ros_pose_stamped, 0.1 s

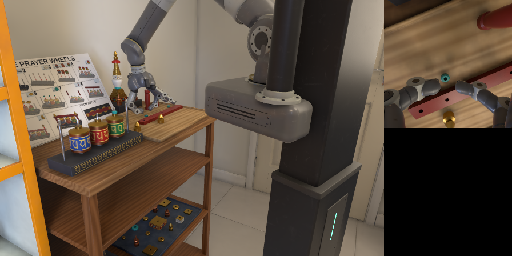R 667 17 32, -2 -15 -99, -8 -98 15, 23, tips 0 -25 158, 30 121 160, 0 22 160, -30 125 157. Base. Camera -381 669 396, 71 -62 -34, -65 -76 2
pose: {position: {x: 0.6672, y: 0.0174, z: 0.0320}, orientation: {x: 0.996, y: -0.041, z: -0.004, w: 0.077}}
gripper: {position: 0.0234}
thumb: {thumb_x: 0.0000, thumb_y: -0.0246, thumb_z: 0.1580}
index: {index_x: 0.0303, index_y: 0.1215, index_z: 0.1599}
middle: {middle_x: 0.0000, middle_y: 0.0221, middle_z: 0.1603}
ring: {ring_x: -0.0303, ring_y: 0.1246, ring_z: 0.1571}
base: {forward: 0.0000, left: 0.0000, turn_left: 0.000}

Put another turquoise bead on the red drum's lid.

pose: {position: {x: 0.6666, y: 0.0181, z: 0.0171}, orientation: {x: 0.996, y: -0.042, z: -0.004, w: 0.077}}
gripper: {position: 0.0235}
thumb: {thumb_x: 0.0000, thumb_y: -0.0248, thumb_z: 0.1580}
index: {index_x: 0.0303, index_y: 0.1259, index_z: 0.1555}
middle: {middle_x: 0.0000, middle_y: 0.0222, middle_z: 0.1603}
ring: {ring_x: -0.0303, ring_y: 0.1247, ring_z: 0.1574}
